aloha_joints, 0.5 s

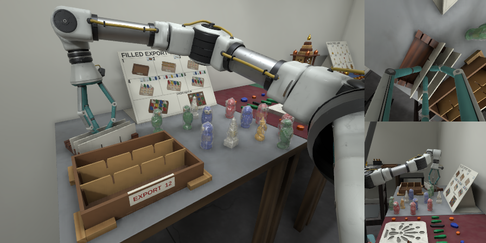R joints 126 18 -93 73 112 -101 -119, 718 -53 52, -14 1 -99, -99 8 15, 25, tips 0 -19 200, 17 9 200, -16 10 200. Torso joints 127. Base. Camera 197 229 320, 53 -74 -41, -81 -58 -1
[2.198, 0.317, -1.617, 1.282, 1.954, -1.765, -2.068, 0.14, 0.000, -0.019, 0.200, 0.017, 0.009, 0.200, -0.016, 0.010, 0.200, 0.127, 0.000, 0.000, 0.000]

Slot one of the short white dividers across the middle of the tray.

[2.198, 0.317, -1.617, 1.281, 1.954, -1.765, -2.069, 0.05, 0.000, 0.001, 0.195, 0.014, 0.008, 0.200, -0.013, 0.007, 0.200, 0.127, 0.000, 0.000, 0.000]
